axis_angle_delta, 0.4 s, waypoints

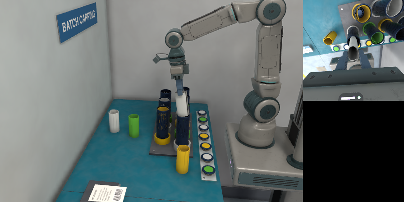R 396 -5 301, -15 1 -99, -6 -100 0, 29. Base. Camera 369 1061 756, 13 -89 -43, -99 -14 0

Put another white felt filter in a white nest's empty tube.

position: -1.6 0.1 -2.9; rotation: -0.04 -1.00 0.00 7.0; gripper: 2.5
base: 0.0 0.0 0.0
